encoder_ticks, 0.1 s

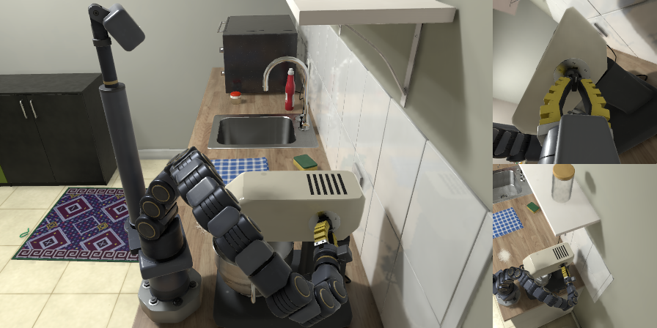R joints 38 16 28 19 25 34 -73, 324 -198 290, 49 87 -10, 40 -32 -86, 9. Camera -9 -699 819, 26 81 -52, 95 -32 -2
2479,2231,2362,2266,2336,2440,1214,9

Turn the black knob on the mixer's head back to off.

2479,2231,2362,2266,2336,2441,1213,1
